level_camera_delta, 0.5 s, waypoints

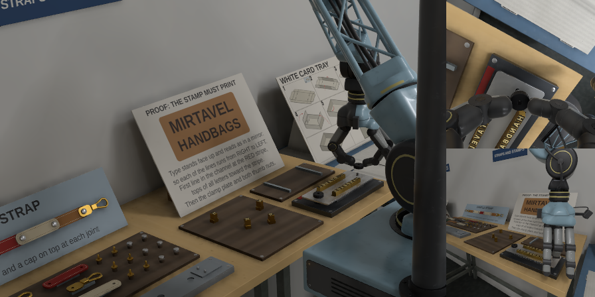R 315 757 1842, 0 100 0, 95 0 -32, 18, tips 0 -23 158, 30 101 173, 0 19 160, -30 100 174. Base. Camera 809, -2 35 94, 100 6 0

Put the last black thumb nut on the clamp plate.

R499511500500500500486t500504498i500500500m500495498r500500500 B500500500
